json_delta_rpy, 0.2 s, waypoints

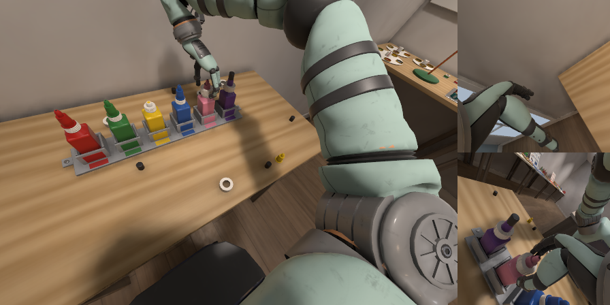R 562 -245 124, 0 0 -100, -96 -27 0, 47, tips 13 10 104, 18 69 105, 4 69 105. L 441 389 284, 0 0 -100, -95 -30 0, 81, tips 13 10 103, 18 -89 104, 3 -90 105. Base. Camera 217 -45 406, 38 -42 -83, -53 -83 17

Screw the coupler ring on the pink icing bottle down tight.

{"right": {"position": {"x": -1.2, "y": -1.0, "z": -1.1}, "rotation": {"roll": 0.0, "pitch": 0.1, "yaw": 26.5}, "grip": 0.59, "thumb": {"thumb_x": 0.1, "thumb_y": -0.3, "thumb_z": 0.0}, "index": {"index_x": 0.0, "index_y": 0.6, "index_z": 0.0}, "middle": {"middle_x": 0.0, "middle_y": 0.2, "middle_z": 0.0}}, "left": {"position": {"x": -0.1, "y": -0.4, "z": -0.3}}, "base": {"forward": 0.0, "left": -0.1, "turn_left": 0.0}}
